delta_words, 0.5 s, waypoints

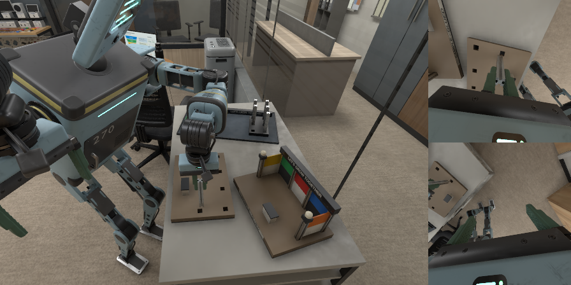R -263 305 225, 1 100 1, -41 1 -91, 110. L -40 550 455, 1 100 1, -100 1 -8, 16. Base. Camera 699, 0 63 77, 100 -1 0

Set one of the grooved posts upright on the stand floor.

R up 1 away 1 tipaway 0 L left 6 down 9 near 11 tipaway 0 close 16 B500500500
